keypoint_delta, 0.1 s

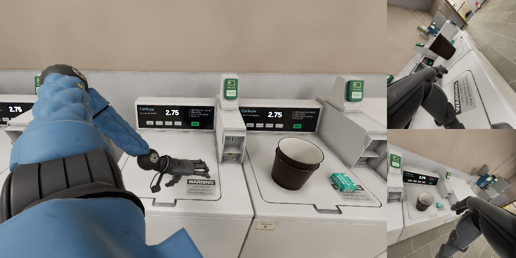R 240 14 156, 0 100 0, 81 0 59, 96, tips 17 -13 122, 29 106 124, 6 107 125, -18 107 121. L -22 561 448, 11 96 24, -96 16 -22, 96, tips 16 37 106, 32 -130 106, 6 -131 107, -20 -131 104. Camera 635, 0 56 83, 100 0 0

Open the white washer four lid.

R500500500500500500500500500 L476502484477485525483508504t500501499i500500500m500501500r500500500
